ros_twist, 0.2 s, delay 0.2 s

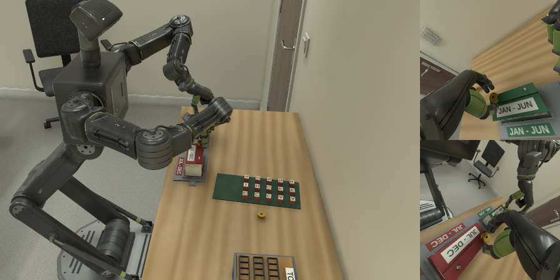R 403 -53 99, -4 7 -100, -38 92 8, 33, tips 15 22 124, 24 71 125, 7 71 125, -10 40 66, -21 39 59. L 402 137 100, 7 1 -100, -97 -24 -7, 33, tips 15 -23 124, 24 -71 125, 6 -71 125, -10 -40 66, -21 -39 60. Base. Camera 469 -1238 880, -2 84 -55, 100 5 3

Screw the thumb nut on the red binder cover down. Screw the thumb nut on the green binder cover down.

right_twist: {linear: {x: -0.007, y: -0.005, z: -0.007}, angular: {x: -0.02, y: -0.02, z: 1.95}}
right_gripper: {position: 0.034}
right_thumb: {thumb_x: 0.000, thumb_y: 0.000, thumb_z: 0.000}
right_index: {index_x: 0.000, index_y: 0.000, index_z: 0.000}
right_middle: {middle_x: 0.000, middle_y: 0.000, middle_z: 0.000}
right_ring: {ring_x: 0.000, ring_y: 0.000, ring_z: 0.000}
right_little: {little_x: 0.000, little_y: 0.000, little_z: 0.000}
left_twist: {linear: {x: -0.004, y: 0.002, z: -0.007}, angular: {x: 0.06, y: -0.03, z: 1.93}}
left_gripper: {position: 0.033}
left_thumb: {thumb_x: 0.000, thumb_y: 0.000, thumb_z: 0.000}
left_index: {index_x: 0.000, index_y: 0.000, index_z: 0.000}
left_middle: {middle_x: 0.000, middle_y: 0.000, middle_z: 0.000}
left_ring: {ring_x: 0.000, ring_y: 0.000, ring_z: 0.000}
left_little: {little_x: 0.000, little_y: 0.000, little_z: 0.000}
cmd_vel: {linear: {x: 0.000, y: 0.000}, angular: {z: 0.00}}
